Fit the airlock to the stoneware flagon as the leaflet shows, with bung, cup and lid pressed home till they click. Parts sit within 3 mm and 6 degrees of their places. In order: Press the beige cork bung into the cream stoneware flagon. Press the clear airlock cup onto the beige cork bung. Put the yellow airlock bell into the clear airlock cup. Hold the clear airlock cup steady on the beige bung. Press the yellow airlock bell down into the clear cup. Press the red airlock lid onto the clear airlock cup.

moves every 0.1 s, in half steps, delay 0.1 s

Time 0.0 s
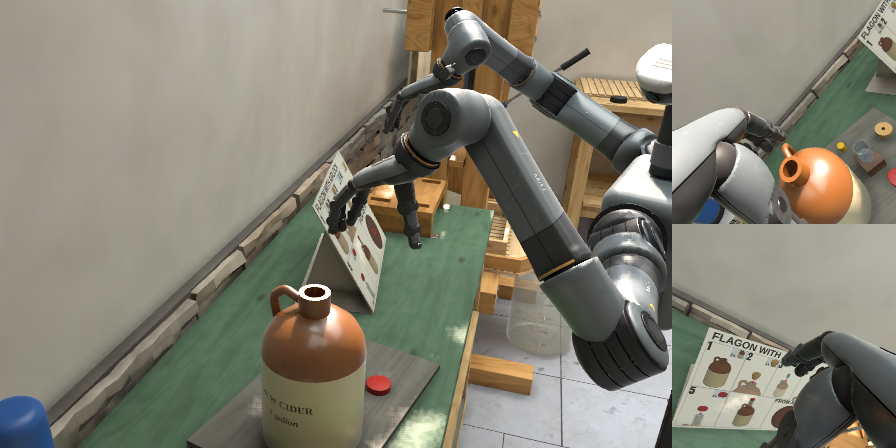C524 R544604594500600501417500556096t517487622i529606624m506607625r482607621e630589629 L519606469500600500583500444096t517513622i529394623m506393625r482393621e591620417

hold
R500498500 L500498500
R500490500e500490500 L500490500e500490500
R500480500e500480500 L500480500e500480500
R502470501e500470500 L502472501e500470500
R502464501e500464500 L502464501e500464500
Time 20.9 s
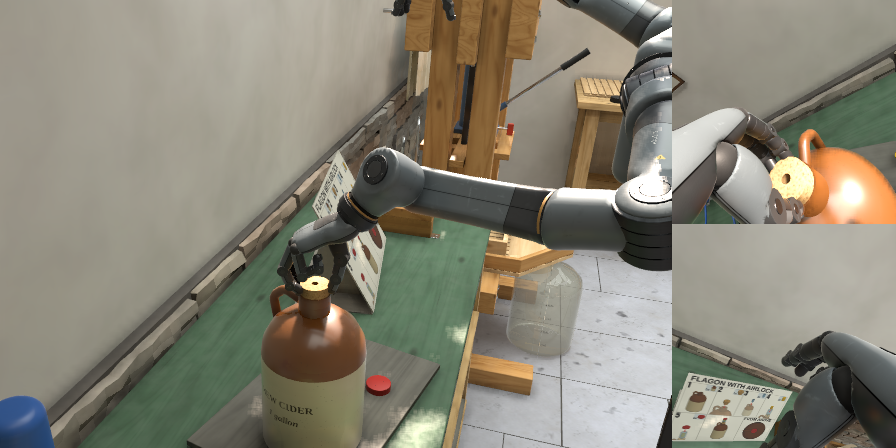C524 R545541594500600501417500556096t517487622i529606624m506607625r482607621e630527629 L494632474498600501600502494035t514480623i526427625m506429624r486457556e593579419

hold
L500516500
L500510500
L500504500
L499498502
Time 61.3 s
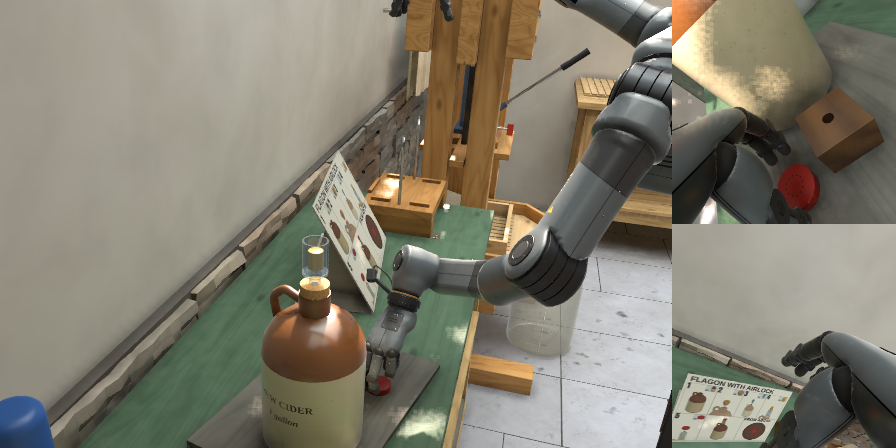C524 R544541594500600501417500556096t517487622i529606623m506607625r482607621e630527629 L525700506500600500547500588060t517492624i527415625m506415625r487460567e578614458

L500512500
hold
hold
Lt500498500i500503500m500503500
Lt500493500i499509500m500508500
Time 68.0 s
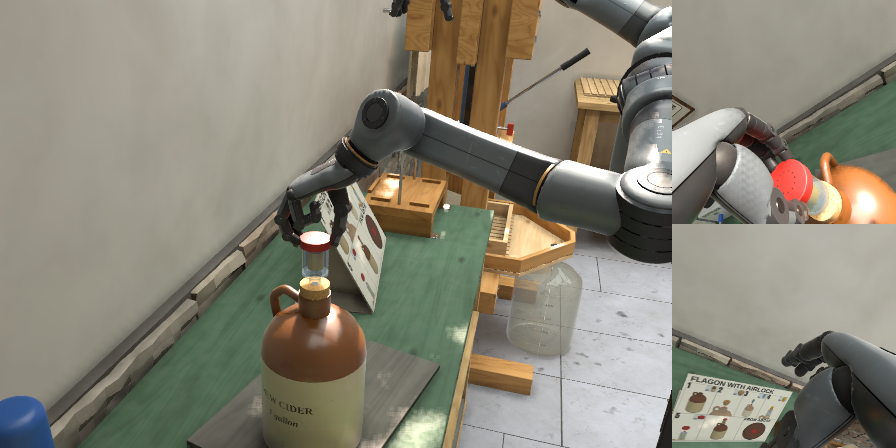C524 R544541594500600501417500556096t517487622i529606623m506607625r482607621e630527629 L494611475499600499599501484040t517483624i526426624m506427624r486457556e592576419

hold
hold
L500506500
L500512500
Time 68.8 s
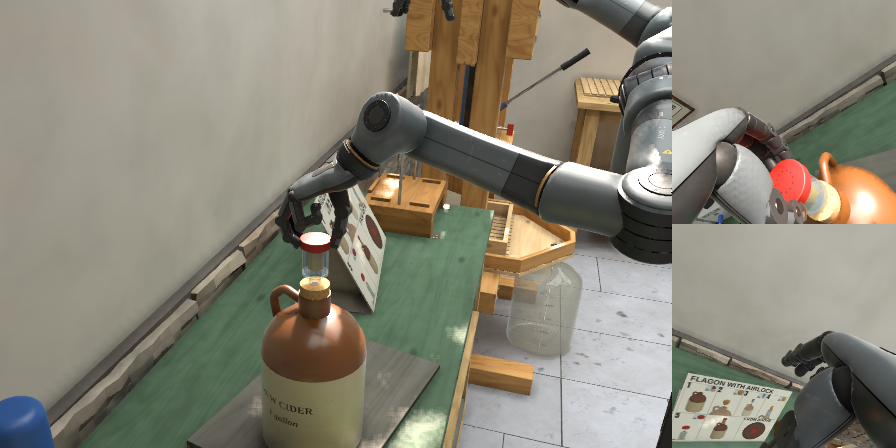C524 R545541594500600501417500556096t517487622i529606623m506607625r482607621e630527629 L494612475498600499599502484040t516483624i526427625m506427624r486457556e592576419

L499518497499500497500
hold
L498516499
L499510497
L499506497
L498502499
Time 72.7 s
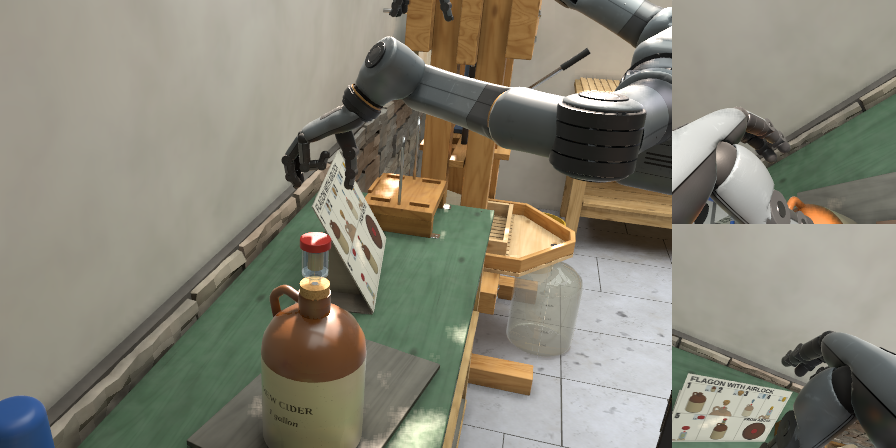C524 R544541594500600501417500556096t517487622i529606623m506607625r482607621e630527629 L497599505500600498599500484069t517496624i527411625m506410625r487460567e574556427

hold
hold
hold
hold
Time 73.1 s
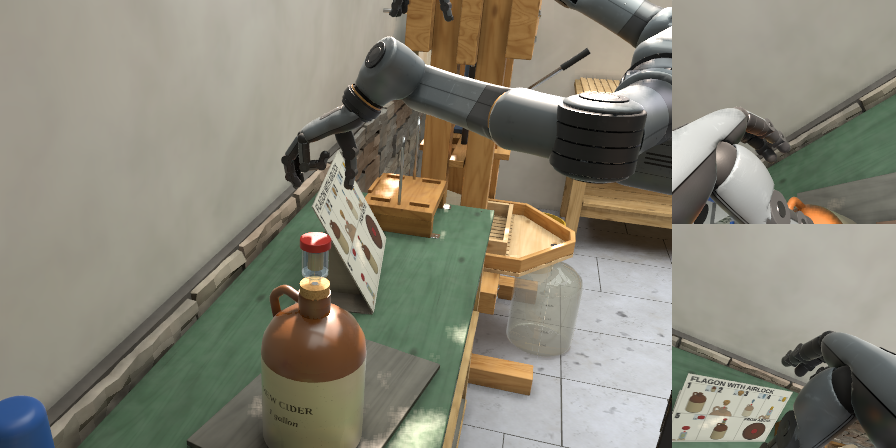C524 R544541594500600501417500556096t517487622i529606623m506607625r482607621e630527629 L497599505499600499599500484069t517496624i527411625m506410625r487460567e575556427

L500500500
hold
hold
hold
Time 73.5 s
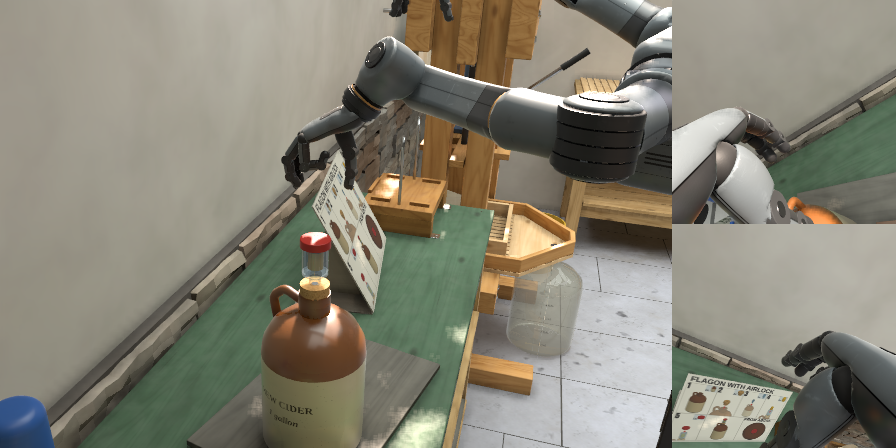C524 R544541594500600501417500556096t517487622i529606623m506607625r482607621e630527629 L497599505499600499599500484069t517496624i527411625m506410625r487460567e575556427

done
